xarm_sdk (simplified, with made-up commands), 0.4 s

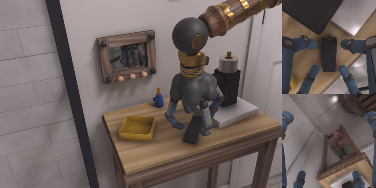R 496 -88 167, 0 0 -100, 0 100 0, 195, tips 0 -110 179, 109 0 179, 0 109 179, -109 0 179. L 583 403 67, 13 -21 -97, -24 -95 17, 78, tips 0 49 179, 49 0 178, 0 -48 179, -49 0 179. Base. Camera 112 815 485, 79 -39 -46, -48 -88 -7
right.set_servo_cartesian([495.9, -88.0, 167.3, 180.0, -0.2, 180.0])
right.set_gripper_position(850)
right.move_thumb(0.0, -109.6, 178.9)
right.move_index(109.4, 0.0, 179.0)
right.move_middle(0.0, 109.4, 179.0)
right.move_ring(-109.4, 0.0, 179.0)
left.set_servo_cartesian([583.2, 402.8, 66.7, 169.8, -10.1, -12.4])
left.set_gripper_position(338)
left.move_thumb(0.0, 49.1, 178.8)
left.move_index(48.5, -0.4, 178.3)
left.move_middle(0.2, -48.3, 178.8)
left.move_ring(-48.9, 0.4, 178.8)
base.move(0.0, 0.0, 0.0)

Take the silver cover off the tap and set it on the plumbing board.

right.set_servo_cartesian([495.8, -88.0, 167.3, 179.9, -0.1, 180.0])
left.set_servo_cartesian([582.8, 389.1, 173.6, 170.4, -10.0, -13.9])
left.set_gripper_position(340)
left.move_thumb(0.0, 49.2, 178.7)
left.move_index(48.5, -0.4, 179.3)
left.move_middle(0.2, -48.3, 178.4)
left.move_ring(-48.9, 0.3, 178.9)
base.move(0.0, 0.1, 0.0)
